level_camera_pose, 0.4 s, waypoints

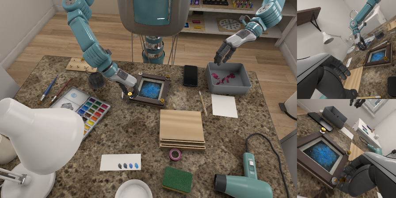R -85 604 489, 0 100 0, 96 0 -30, 9, tips 15 35 124, 24 59 125, 6 59 126. L 300 486 566, -28 94 -18, 78 34 52, 36, tips 14 -21 124, 21 -72 126, 4 -72 125. Base. Camera 672, 0 80 60, 100 0 0
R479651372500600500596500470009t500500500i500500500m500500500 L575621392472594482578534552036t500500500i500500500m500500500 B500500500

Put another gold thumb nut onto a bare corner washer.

R479652372500600500595500470000t499509497i500497499m500494498 L575621392471594482578534552036
